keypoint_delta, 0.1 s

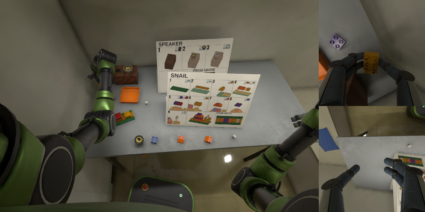R 572 547 260, 15 97 21, -98 18 -11, 56, tips 0 -37 146, 12 36 147, -12 36 146. L -352 748 606, -15 98 -9, -86 -9 50, 25, tips 0 19 144, 12 -23 147, -12 -22 147. Base. Head 12 59. Camera 1560, 0 86 51, 100 0 0

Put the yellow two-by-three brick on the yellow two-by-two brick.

R500500500505499500496501499t500500500i500500500m500501500 L541481445521502493489496498t500470485i500528488m500528488 B500500500 E500500
